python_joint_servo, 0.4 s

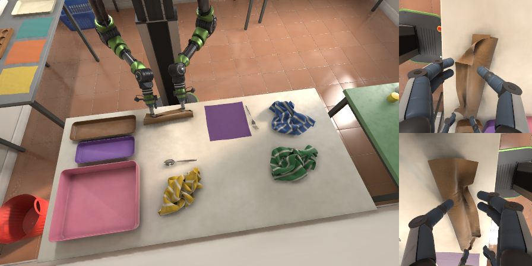R joints -33 -22 107 -29 -51 -135, 365 -95 63, 7 0 -100, -100 0 -7, 43, tips 0 -31 145, 12 29 147, -12 30 147. L joints -37 -23 108 -33 -53 -128, 349 88 62, 7 0 -100, 100 5 7, 43, tips 0 31 146, 12 -29 147, -12 -29 147. Torso joints 765. Base. Camera 1044 117 1057, -44 5 -90, 13 99 -1
right.servo_j([-0.570, -0.376, 1.870, -0.511, -0.883, -2.365])
right.gripper.move(0.043)
right.move_thumb(0.000, -0.031, 0.145)
right.move_index(0.012, 0.029, 0.147)
right.move_middle(-0.012, 0.030, 0.147)
left.servo_j([-0.642, -0.396, 1.882, -0.580, -0.930, -2.234])
left.gripper.move(0.043)
left.move_thumb(0.000, 0.031, 0.146)
left.move_index(0.012, -0.029, 0.147)
left.move_middle(-0.012, -0.029, 0.147)
torso.move(0.765)
base.move(0.000, 0.000, 0.000)

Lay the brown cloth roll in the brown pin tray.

right.servo_j([-0.498, -0.304, 1.869, -0.384, -0.970, -2.518])
right.gripper.move(0.046)
right.move_thumb(0.000, -0.032, 0.145)
right.move_index(0.012, 0.031, 0.147)
right.move_middle(-0.012, 0.031, 0.147)
left.servo_j([-0.576, -0.327, 1.882, -0.463, -1.005, -2.384])
left.gripper.move(0.046)
left.move_index(0.012, -0.031, 0.147)
left.move_middle(-0.012, -0.031, 0.147)
